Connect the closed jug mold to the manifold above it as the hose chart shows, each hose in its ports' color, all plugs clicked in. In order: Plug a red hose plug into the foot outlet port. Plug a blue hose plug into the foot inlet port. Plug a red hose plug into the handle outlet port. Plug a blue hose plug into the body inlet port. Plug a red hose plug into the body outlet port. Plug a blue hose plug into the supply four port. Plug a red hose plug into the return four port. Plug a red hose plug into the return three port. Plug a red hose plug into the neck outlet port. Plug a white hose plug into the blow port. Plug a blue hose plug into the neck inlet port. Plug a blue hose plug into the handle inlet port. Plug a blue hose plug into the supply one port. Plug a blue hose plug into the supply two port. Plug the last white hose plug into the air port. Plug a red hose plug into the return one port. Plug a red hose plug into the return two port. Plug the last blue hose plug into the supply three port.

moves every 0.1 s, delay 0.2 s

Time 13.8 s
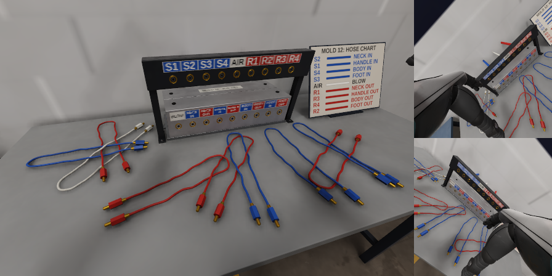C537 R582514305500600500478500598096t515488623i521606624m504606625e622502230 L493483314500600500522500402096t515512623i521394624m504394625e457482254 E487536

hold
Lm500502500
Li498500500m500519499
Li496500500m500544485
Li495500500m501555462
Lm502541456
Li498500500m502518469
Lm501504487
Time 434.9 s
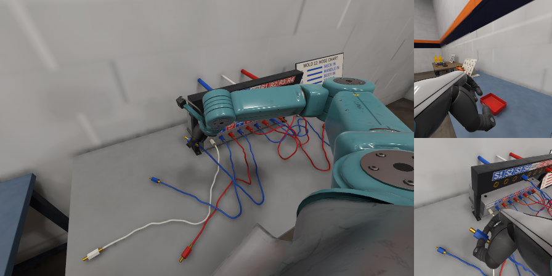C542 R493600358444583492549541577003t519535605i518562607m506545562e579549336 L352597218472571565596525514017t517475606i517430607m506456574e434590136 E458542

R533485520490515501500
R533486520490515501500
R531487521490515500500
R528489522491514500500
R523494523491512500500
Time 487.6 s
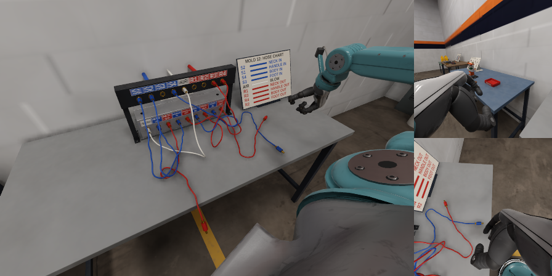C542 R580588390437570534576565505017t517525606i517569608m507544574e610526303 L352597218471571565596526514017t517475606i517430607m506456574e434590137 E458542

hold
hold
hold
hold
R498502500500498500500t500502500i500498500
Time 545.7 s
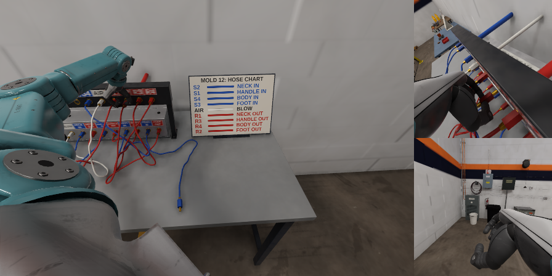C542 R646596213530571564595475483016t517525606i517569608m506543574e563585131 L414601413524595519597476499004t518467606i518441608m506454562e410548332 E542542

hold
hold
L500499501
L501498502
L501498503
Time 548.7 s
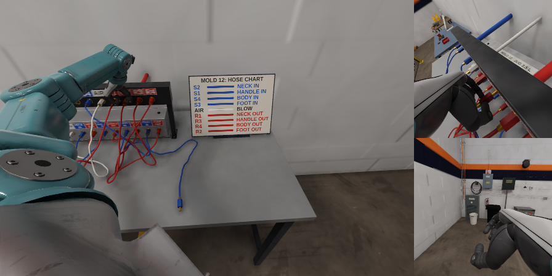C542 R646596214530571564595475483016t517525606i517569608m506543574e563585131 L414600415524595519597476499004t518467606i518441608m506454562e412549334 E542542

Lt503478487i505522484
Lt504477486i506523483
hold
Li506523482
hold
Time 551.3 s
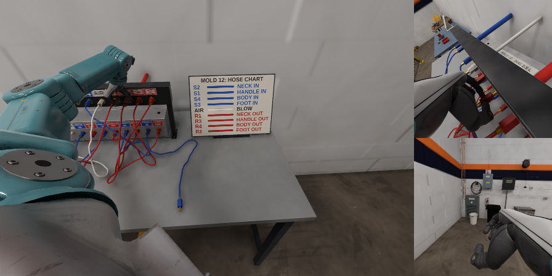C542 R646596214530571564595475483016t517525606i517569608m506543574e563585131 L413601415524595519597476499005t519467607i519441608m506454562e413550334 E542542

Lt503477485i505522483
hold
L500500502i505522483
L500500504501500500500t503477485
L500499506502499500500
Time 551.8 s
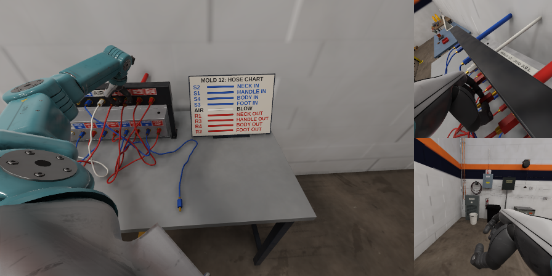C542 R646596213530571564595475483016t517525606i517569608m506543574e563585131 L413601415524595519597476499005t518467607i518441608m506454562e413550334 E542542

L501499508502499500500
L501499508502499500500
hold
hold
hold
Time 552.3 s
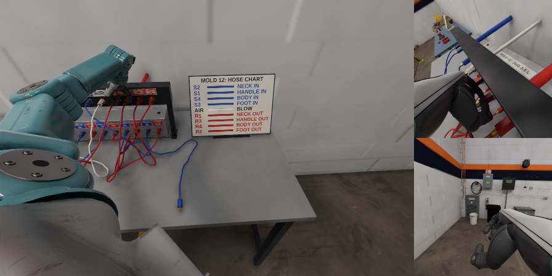C542 R646596214530571564595475483016t517525606i517569608m506543574e563585131 L414600417523595522597476500004t517467607i518441608m506454562e415551335 E542542

L501500505500500503500
L502501507500500504500
L502501509501500498500
L501500510501500492500
L502500510501500499500
L503500509500500507500
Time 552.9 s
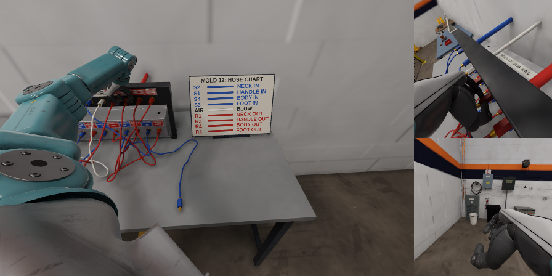C542 R646596214530571564595475483016t517525606i517569608m506543574e563585132 L414600419525594522597474501004t516467607i518441608m506454562e417551336 E542542

L503500508501501501500
L502500508503501492500
L502500507507500495500
L502500506511498502500
L502500505513497503500
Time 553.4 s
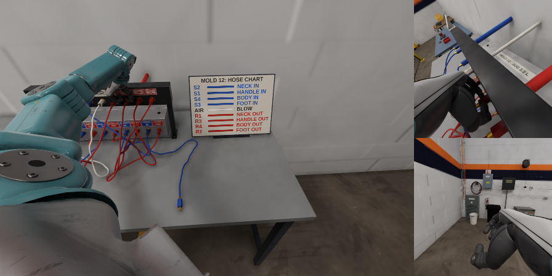C542 R646596214530570564595475483016t517525606i517569608m506543574e563585132 L414600420524594526597475501004t515466607i518440609m506454562e416551336 E542542

L502500504513498501500
L502500504509499500500
hold
hold
hold
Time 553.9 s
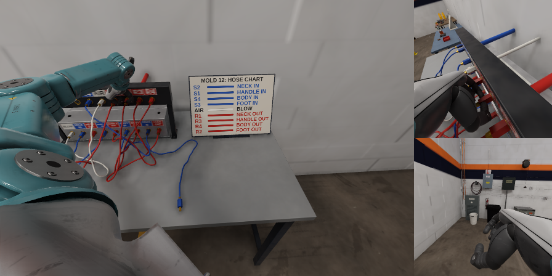C542 R646596214530571564595475483016t517525606i517569608m506543574e563585131 L414601420519589541598478502004t516466606i518440609m506454562e408547331 E542542

L501500502t503488493i503513492
L500500499500500500500t500499500i500501500
L500500499t500501500i500499500
Lt499502500i499499500
L500501499t499503500i499498499
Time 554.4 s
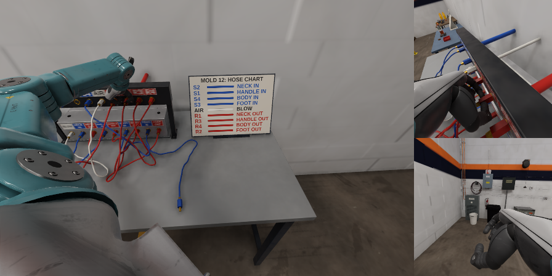C542 R646596213530571564595475483016t517525606i517569608m506543574e563585131 L413600419519589541598478502006t516467607i518439609m506454562e408547330 E542542

L500500497t499504501i499497500
L501499492t500508500i499490499m500501504
L500496486t501506500i499490499m500501506
L501489477i499491498
L502483469t502501500i500499500m500500506
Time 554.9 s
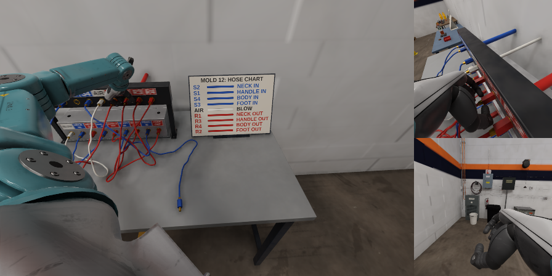C542 R646596213530571564595475483016t517525606i517569608m506543574e563585131 L414600415519589541598478502017t515475607i517431608m506455566e405543328 E542542

L502478464t501500500i500502500m500500505e482463476
L502478464m500501505
L501483473i500502500m500501503
L501489483
L501494492m500500501
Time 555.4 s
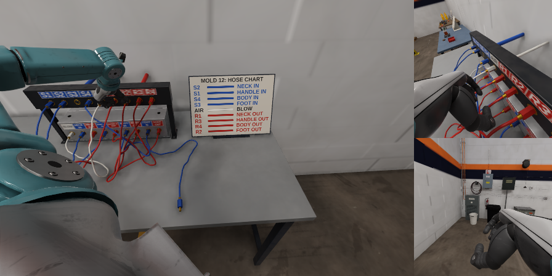C542 R646597214530571564595475483016t517525606i517569608m506543574e563585131 L414590399519589541598478502017t517476607i517430608m506456573e397526317 E542542

hold
hold
hold
B499501500
B495505500
B487511499
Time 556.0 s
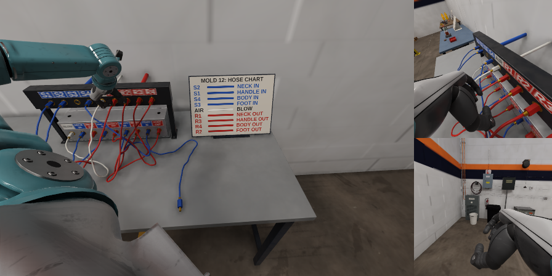C542 R646597214530571564595475483016t517525606i517569608m506543574e563585131 L415589397519589541598478502017t517475607i517431608m506456574e396524316 E542542

B477518498
B468526498
B461532498
B457536497
B454539497
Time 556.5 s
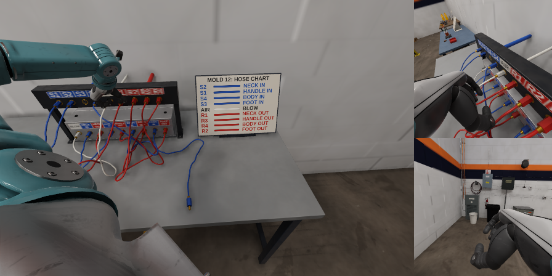C542 R646597214530571564595475483016t517525606i517569608m506543574e563585131 L415589397519589541598478502017t517475607i517431608m506456574e396524316 E542542

B452540497
B452539497
B455537497
B459533497
B465528497
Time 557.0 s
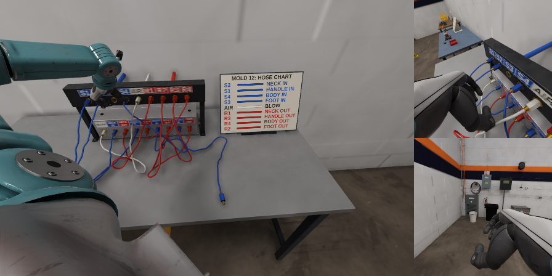C542 R646596214530571564595474483016t517525606i517569608m506543574e563585131 L415589397520589541598478502017t517475607i517431608m506456574e397524316 E542542

B473522498
B482516499
B491508499
hold
hold
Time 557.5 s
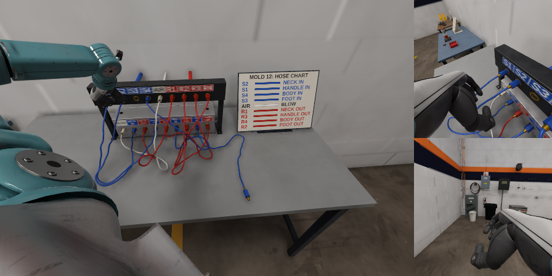C542 R646596213531571564595474483016t517525606i517569608m506543574e563585131 L415589397520589541597478502017t517475607i517431608m506456574e397524316 E542542

hold
hold
hold
hold
hold
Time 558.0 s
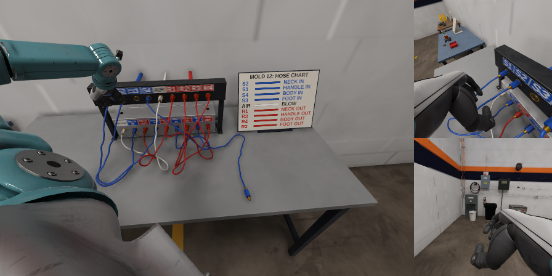C542 R646596214530571564595475483016t517525606i517569608m506543574e563585131 L415589397519589541598478502017t517475607i517431608m506456574e396524316 E542542

hold
hold
L503501499500502500500t500499499i500502499
L507503497501505500500t501494498i501506498m500500498
L512505495502509500500t500498499i500502499m499500500
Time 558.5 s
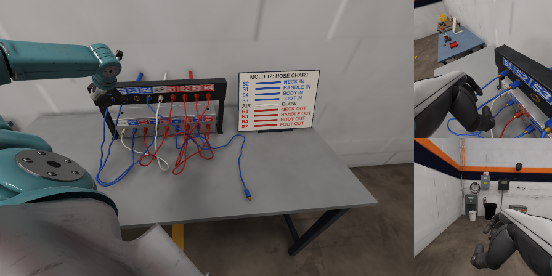C542 R646597213530571564595475483016t517525606i517569608m506543574e563585131 L415589397520589541598478501016t517475606i517431608m506456574e396524315 E542542

L517507494502512500500t501494498i501506498m500500498
L522509492502516499500t500502501i499498501m500500501
L525511491502518499500
L526511490503519500500
L527511490503519499500
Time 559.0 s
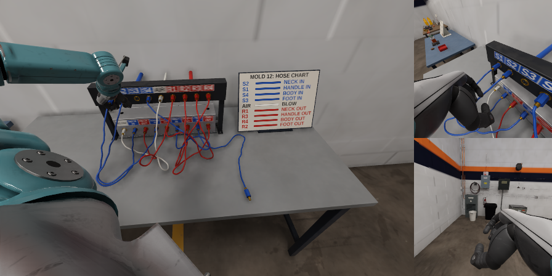C542 R646597213530571564595475483016t517525606i517569608m506543574e563585131 L424592393529588538595478479011t517471605i518435607m506456573e395521313 E542542

L527511490503519499500
L526511491503519499500
L526511491503520500500
L527511491503520500500
L527511490503519499500
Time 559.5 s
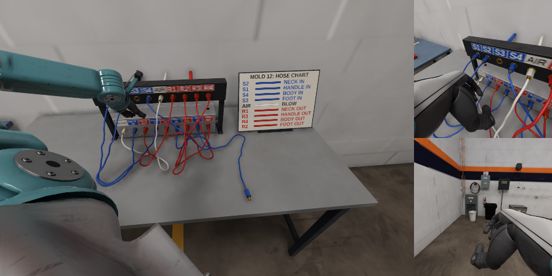C542 R646597214530571564595475483016t517525606i517569608m506543574e563585131 L438598388542586531582479446014t517474606i517433607m506456574e394521312 E542542

L527511490502519499500
L527511491502519499500
L527511492503519499500
L526511491503519499500
L527511491503519499500
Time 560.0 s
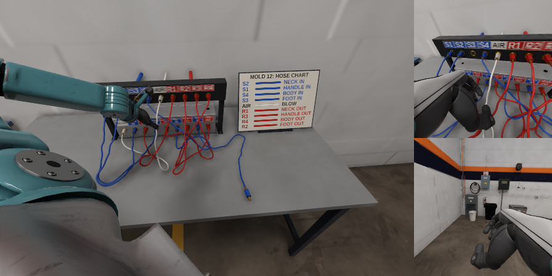C542 R646597214530571564595475483016t517525606i517569608m506543574e563585131 L455605382552584517555483418014t517474606i517433607m506456574e395524314 E542542

L527511491503519500500
L527511491503519500500
L527511491503519499500
L528511492503519499500
L527511492503519500500
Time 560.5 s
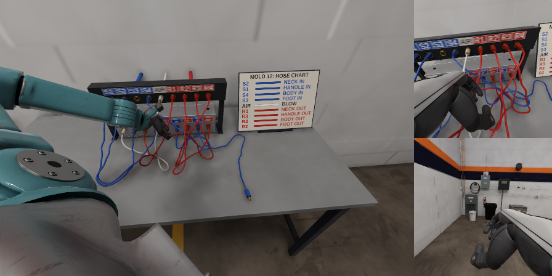C542 R646597214530571564595475483016t517525606i517569608m506543574e563585131 L468610376556583504526487404014t517474606i517433607m506456574e397529318 E542542

L528511491503519499500
L528510491503519499500
L528511491503519500500
L528511492503519500500
L528511492503519499500
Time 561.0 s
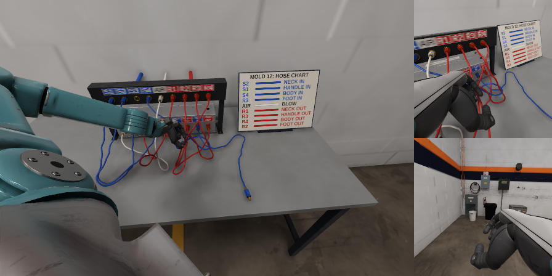C542 R646597214530571564595475483016t517525606i517569608m506543574e563585131 L484616370554583487487493401014t517474606i517433607m506456574e400537323 E542542

L528510491503519499500
L528511491503519500500
L528511491503519500500
L528510492503520500500
L528511491503520500500
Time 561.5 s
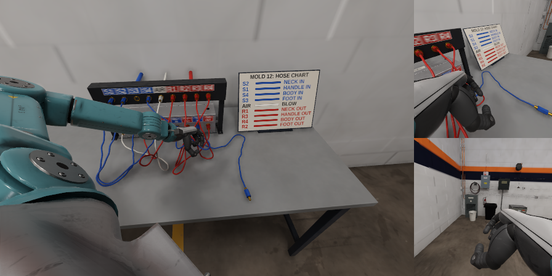C542 R646597214530571564595475483016t517525606i517569608m506543574e563585131 L499622365548583473454498411014t517474606i517433607m506456574e406550329 E542542

L529511490503520499500
L529511490503519499500
L528510491503519500500
L528510491504520500500
L529510490504520499500
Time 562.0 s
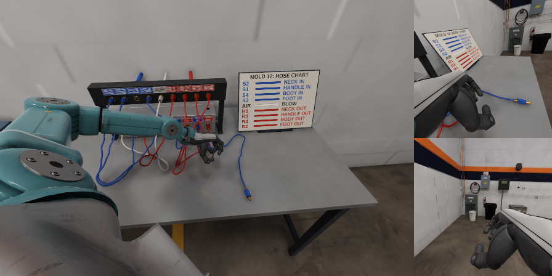C542 R646597214530571564595475483016t517525606i517569608m506543574e563585131 L514628359537585462425502433014t517474606i517433607m506456574e417563333 E542542

L529511490503519499500
L529511490503519500500
L529511491503519500500
L527513490503518500500
L524516491503515500500
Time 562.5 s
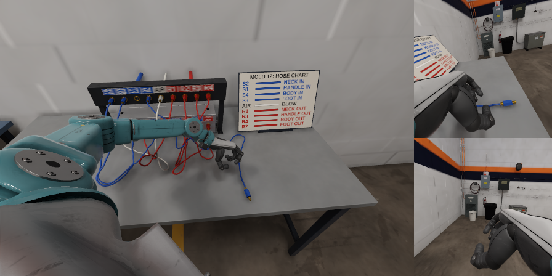C542 R646597214530571564595475483016t517525606i517569608m506543574e563585131 L528633354524586456408506461014t517474606i517433607m506456574e435575336 E542542

L519520491502512500500
L512524492501507500500
L507524493501503500500
L503519495
L501512497
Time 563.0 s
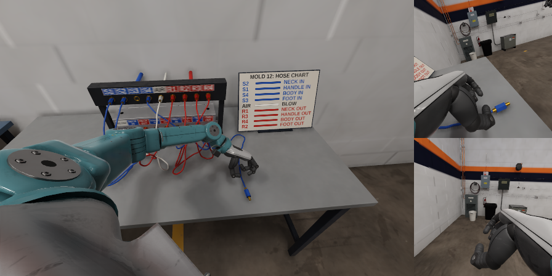C542 R646597214530571564595475483016t517525606i517569608m506543574e563585131 L537645349514588454402507483014t517474606i517433607m506456574e449583334 E542542

L500506499
L500502500
hold
hold
hold
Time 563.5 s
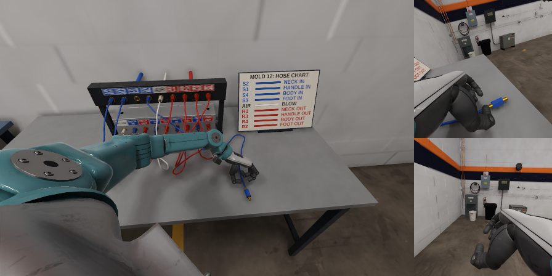C542 R646597214530571564595475483016t517525606i517569608m506543574e563585131 L538648348514588455402507483014t517474606i517433607m506456574e450585333 E542542

hold
hold
L501500500
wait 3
L501503497
L502507494
L504513491e503504497
L504517489e504506496
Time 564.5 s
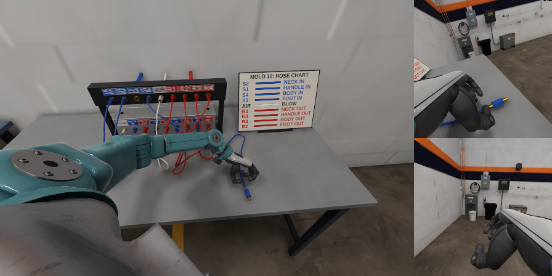C542 R646597214530571564595475483016t517525606i517569608m506543574e563585131 L538649347514588455402507483014t517474606i517433607m506456574e450586332 E542542

L503517490e504507495
L502516492e504507494
L502511495
L501507498
L500503499
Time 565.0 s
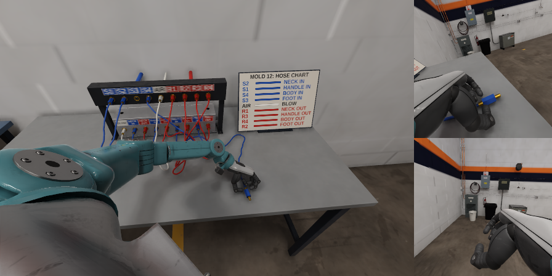C542 R646596214530571564595475483016t517525606i517569608m506543574e563585131 L540658342514588455402507483014t517474606i517433607m506456574e453589330 E542542

hold
hold
Lt500498500i500502500
Lt500495500i500505500
hold
Li500505500
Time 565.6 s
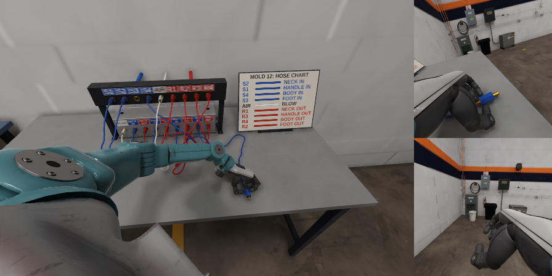C542 R646597214530571564595475483016t517525606i517569608m506543574e563585131 L540658342514588455402507483011t517472606i517434608m506456574e453589330 E542542

Li500505500
Lt500499500i500499500
Lt501494497i502508496m500500499
Lt502485492i504516490m500500497
Lt503478487i505522485
